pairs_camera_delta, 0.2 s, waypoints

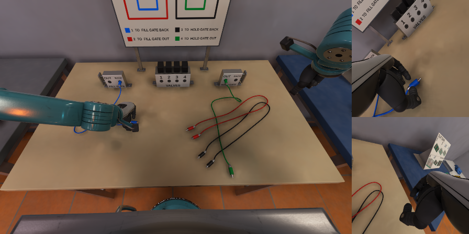R 374 -81 435, 0 56 83, 86 -43 29, 10, tips 17 29 106, 18 65 107, 6 44 74. L -175 21 577, 0 56 83, -6 83 -56, 10, tips 17 -29 106, 18 -65 107, 6 -43 74. Base. Head -1 56. Camera 495, 0 -56 -83

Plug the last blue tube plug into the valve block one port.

R: position x=+0 y=+0 z=+0 grip=+1 thumb thumb_x=+0 thumb_y=-1 thumb_z=+0 index index_x=+0 index_y=+0 index_z=+0 middle middle_x=+0 middle_y=+0 middle_z=-1 | L: position x=+0 y=+5 z=+7 rotation rx=+0.0 ry=+0.0 rz=-0.1 index index_x=+0 index_y=+0 index_z=+0 middle middle_x=+0 middle_y=+0 middle_z=-1 | head pan=+0.1 tilt=-0.2
